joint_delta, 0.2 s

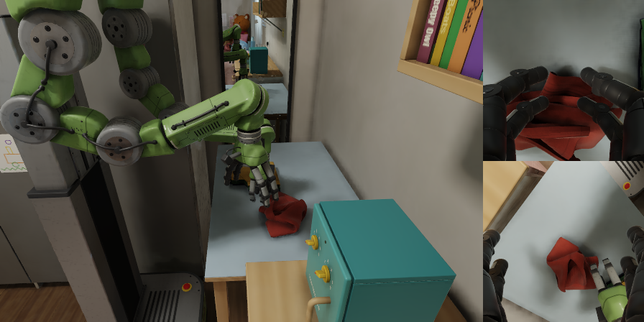R joints -7 -33 85 59 124 143 -2, 440 -151 1000, 1 0 -100, -69 73 0, 126, tips 18 -74 147, 18 74 147, -18 74 147, -18 -74 147. L joints -20 2 30 60 142 113 53, 489 54 827, 0 1 -100, 33 94 1, 33, tips 18 25 147, 18 -24 146, -18 -24 146, -18 24 146. Torso joints 807. Base. Camera 401 -803 1444, 2 88 -48, 100 -4 -2

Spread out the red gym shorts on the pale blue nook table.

L505508486486520469441501t500500500i500500500m500500500r500500500 B500500500
